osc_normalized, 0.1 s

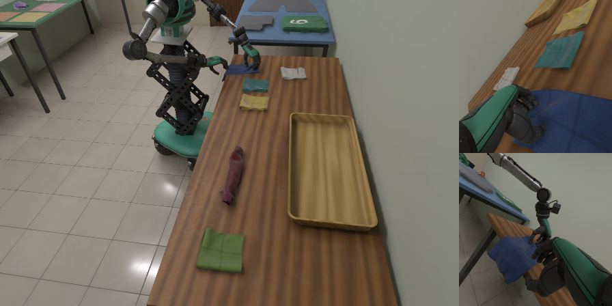R 283 -121 818, 40 31 -86, 69 51 51, 39, tips 15 20 124, 21 74 126, 4 74 125, -13 75 122, -28 76 109. L 456 -23 795, 1 -1 -100, -83 56 -1, 40, tips 15 -21 124, 21 -76 125, 4 -75 125, -13 -72 122, -28 -74 110. Base. Camera 607 -1836 1680, -13 74 -66, 99 14 -3

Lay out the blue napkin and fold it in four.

[-0.009, -0.019, 0.017, -0.005, 0.009, 0.004, 0.18, 0.000, 0.000, 0.000, 0.000, 0.000, 0.000, 0.000, 0.000, 0.000, 0.000, 0.000, 0.000, 0.000, 0.000, 0.000, 0.000, 0.000, 0.000, 0.000, 0.000, 0.000, 0.19, 0.000, 0.000, 0.000, 0.000, 0.000, 0.000, 0.000, 0.008, 0.001, 0.000, 0.000, 0.000, 0.000, 0.007, 0.000, 0.000, 0.000, 0.000]
